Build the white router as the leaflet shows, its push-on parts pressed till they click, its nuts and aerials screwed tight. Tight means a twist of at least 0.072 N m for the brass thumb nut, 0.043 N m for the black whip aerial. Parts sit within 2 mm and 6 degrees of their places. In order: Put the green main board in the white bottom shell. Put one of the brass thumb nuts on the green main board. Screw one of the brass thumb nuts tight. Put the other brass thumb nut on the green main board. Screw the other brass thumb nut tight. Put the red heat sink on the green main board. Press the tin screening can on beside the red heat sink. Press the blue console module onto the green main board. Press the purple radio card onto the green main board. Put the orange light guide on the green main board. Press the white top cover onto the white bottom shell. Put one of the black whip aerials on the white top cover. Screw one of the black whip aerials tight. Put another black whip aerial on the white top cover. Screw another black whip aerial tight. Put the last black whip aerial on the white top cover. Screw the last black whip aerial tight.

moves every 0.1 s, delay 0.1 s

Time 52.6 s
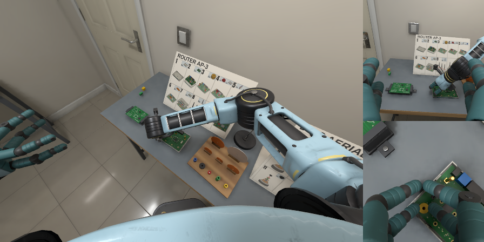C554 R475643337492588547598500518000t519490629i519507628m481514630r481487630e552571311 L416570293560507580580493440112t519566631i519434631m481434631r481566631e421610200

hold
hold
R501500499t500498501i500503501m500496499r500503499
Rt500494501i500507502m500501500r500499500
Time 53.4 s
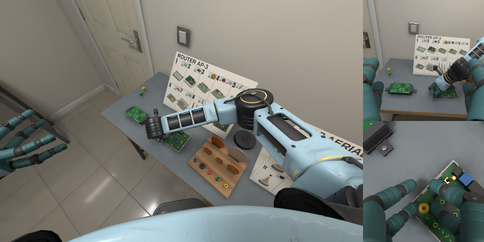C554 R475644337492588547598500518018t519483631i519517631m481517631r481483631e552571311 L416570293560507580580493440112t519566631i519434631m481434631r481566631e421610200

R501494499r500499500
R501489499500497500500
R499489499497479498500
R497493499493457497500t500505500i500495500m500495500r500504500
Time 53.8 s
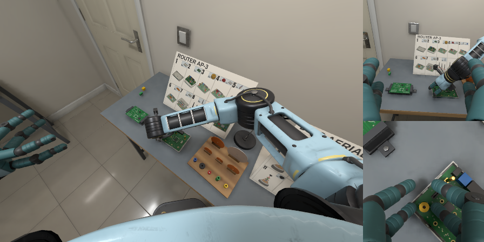C554 R474641337490588546597499523020t519482631i519518631m481518631r481482631e553570311 L416570293560507580580493440112t519566631i519434631m481434631r481566631e421610200

R496498498490440495500
R495499498490431493500t500505500m500495500r500504500
R495499496491428492500t500505500i500495500m500495500r500504500
R495499495493427491500i500496500m500496500r500504500
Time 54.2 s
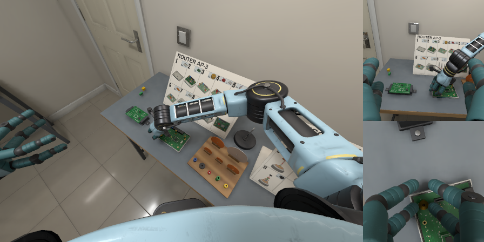C554 R472641336474594523563498578009t519488631i519513631m481513631r481486631e558565313 L416570293560507580580493440112t519566631i519434631m481434631r481566631e421610200

R496499493494427490500t500501500i500499500m500499500r500502500
R497499491496426489500t500504498i500495498m500494498r500505498
R498499490499426488500t500501500i500499500m500499500r500502500
R500500489502426488500t500503499i500496499m500496499r500504499
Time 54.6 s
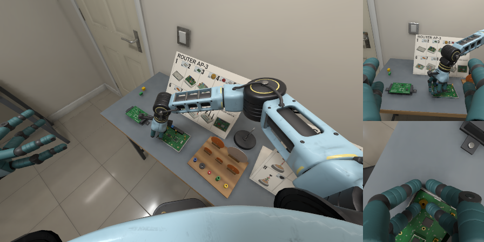C554 R471642333478597499489499599001t519492630i519509630m481509630r481490630e553564313 L416570293560507580580493440112t519566631i519434631m481434631r481566631e421610200

R503500489505426489500t500504499i500494498m500494498r500506498
R505501490506430490500t500499501i500501501m500501501r500500501
R505502493505448493500
R504504495
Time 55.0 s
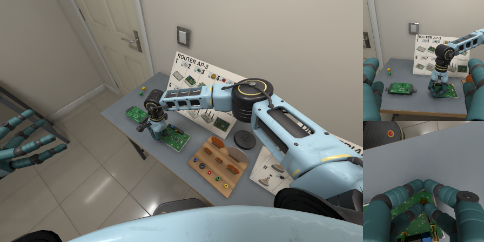C554 R472642330493599493425499566000t519492631i519508631m481508631r481491630e546564312 L416570293560507580580493440112t519566631i519434631m481434631r481566631e421610200

R502505498501487498500
R501505498t500499500
R501504499
Rm500501500
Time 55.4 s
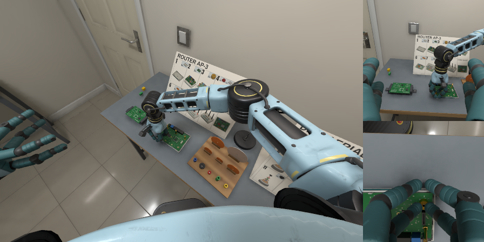C554 R473643330495600493418500557003t519490631i519509631m481509631r481490631e545564311 L416570293560507580580493440112t519566631i519434631m481434631r481566631e421610200

hold
hold
R499502502500524500500
R496502505500548500500
R496502509500568500500m500502501
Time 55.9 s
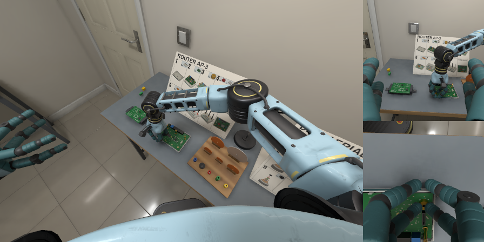C554 R472643330495600494424500565003t519490631i519510631m481509630r481491631e544564312 L416570294560507580580493440112t519566631i519434631m481434631r481566631e421610200

R496502511500577501500
R499502512500580501500m500502502
R501502512500581501500
R504502512500581501500r500499500
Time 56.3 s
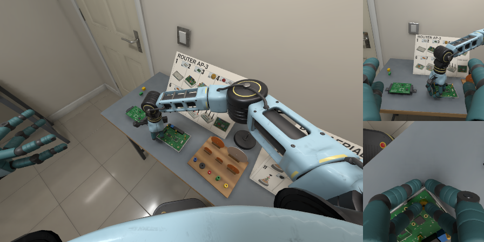C554 R471643334492600499492500600003t519490631i519510631m481509630r481490631e544564312 L416570294560507580580493440112t519566631i519434631m481434631r481566631e421610200

R506503511500581501500
R508503509501582500500m500503502
R510503507501582500500
R511503505501582500500m500504502e497497500
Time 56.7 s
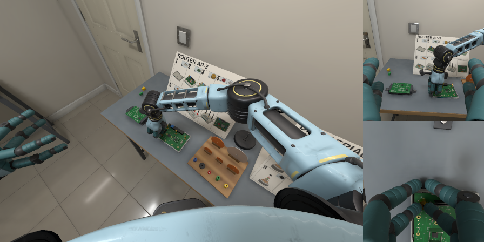C554 R472643337495600505570500571003t519490631i519510631m481508631r481490631e544564311 L416570294560507580580493440112t519566631i519434631m481434631r481566631e421610200

R513503503501581500500r500501500
R513503500501581500500m500504502
R513503498501581500500m500505502
R512503496501581500500
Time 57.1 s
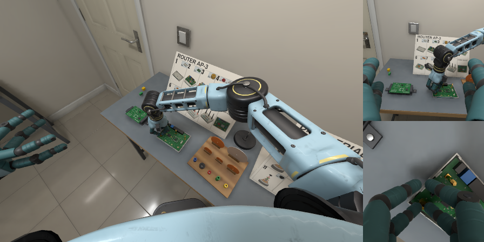C554 R476643338501600508600500493003t519490631i519510631m481509631r481490631e544563312 L416570294560507580580493440112t519566631i519434631m481434631r481566631e421610200

R512503493501582500500
R510503491501582500500m500505502
R508503490501582500500
R506503488500581500500
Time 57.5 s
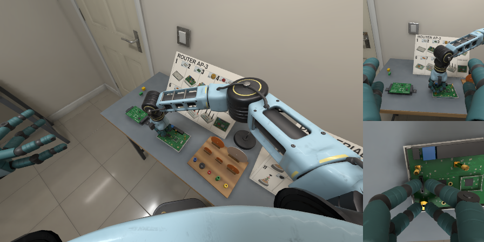C554 R479643337507600505560500420003t519490631i519510631m481509631r481490631e544563312 L416570294560507580580493440112t519566631i519434631m481434631r481566631e421610200

R503503488500581500500r500500501
R501503487500581500500
R498503488500582499500m500505502
R496503488500582499500
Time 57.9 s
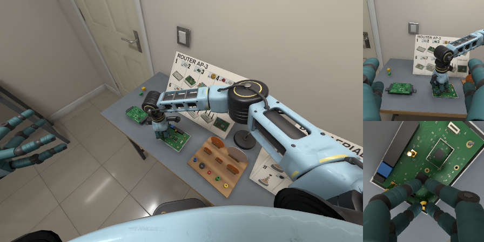C554 R480643333507600498479500402003t519490631i519510631m481510631r481491631e545565312 L416569294560507580580493440112t519566631i519434631m481434631r481566631e421610200

R494503490499581499500
R492503492499581500500
R491502494499577500500r500499500
R493500496500558500500
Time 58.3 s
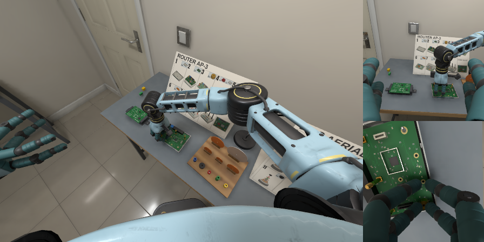C554 R477643330504600493412500452003t519490631i519510631m481510631r481491631e545567311 L416570294560507580580493440112t519566631i519434631m481434631r481566631e421610200

R497497498500531500500
R502497500500492500500
R507496501500459500500m500501501
R510497503500436500500m500497499
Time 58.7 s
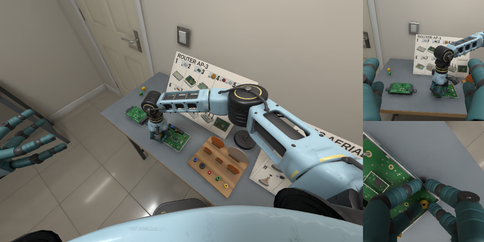C554 R476643329502600492402500478003t519490631i519510631m481514633r481490631e546567311 L416570293560507580580493440112t519566631i519434631m481434631r481566631e421610200

R510498505500425500500
R509499507500421500500m500496498
R507500509500420500500
R505500510500420500500
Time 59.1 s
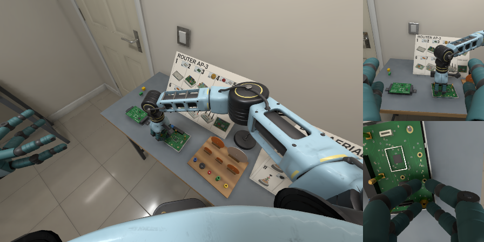C554 R479642331507600496446500416003t519490631i519510631m481511632r481490631e545565311 L416569293560507580580493440112t519566631i519434631m481434631r481566631e421610200

R503500511500420500500
R500499511500420500500
R498499510500419500500
R495499509501419500500
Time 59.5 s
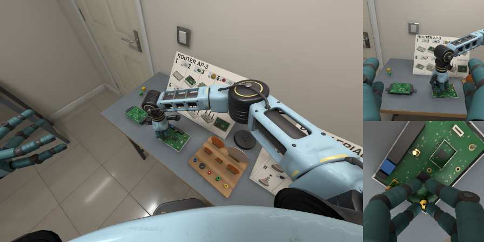C554 R480643335508600502528500404003t519490631i519510631m481510631r481490631e545564311 L416569293560507580580493440112t519566631i519434631m481434631r481566631e421610200

R493499508501419500500
R491499506501420500500
R490500504500420500500
R490500501500420500500
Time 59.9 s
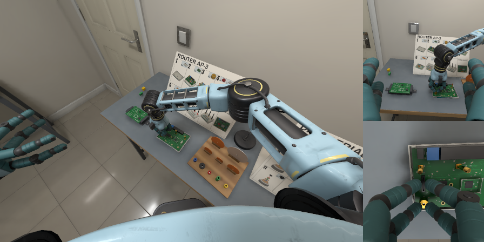C554 R477642338504600507591500458003t519490631i519510631m481510631r481490631e544563311 L416570293560507580580493440112t519566631i519434631m481434631r481566631e421610200

R490500499500420501500
R490499496500420501500
R491499494500419501500
R492499492501419501500
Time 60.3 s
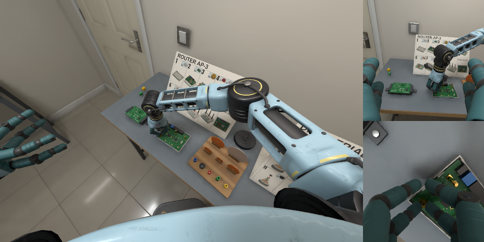C554 R474643338497600507591500541003t519490631i519510631m481510631r481490631e544563311 L416570293560507580580493440112t519566631i519434631m481434631r481566631e421610200

R494499491500419501500
R496500489500420501500
R498500488500420500500
R500500487500420501500
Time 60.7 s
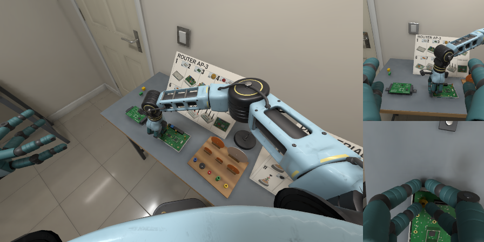C554 R471643335492600502528500596003t519490631i519510631m481510631r481490631e545564311 L416570293560507580580493440112t519566631i519434631m481434631r481566631e421610200

R502499487500419500500
R505500489500419500500
R507502490500423500500
R506504493499443500500
